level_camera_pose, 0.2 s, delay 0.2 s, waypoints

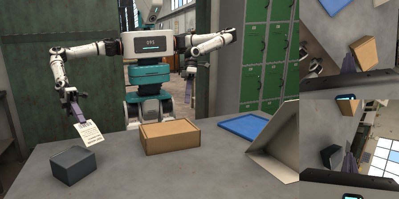R -289 296 749, 53 40 -75, 29 -91 -29, 0. L 177 310 996, -18 91 -36, -4 -38 -93, 0. Base. Camera 460, -2 28 96, 100 6 0
R428574437553540425529409471000 L544577499482591464496462407000 B500500500

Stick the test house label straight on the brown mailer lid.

R433574439551540424528409470000 L544577497482592464495463407000 B501500500
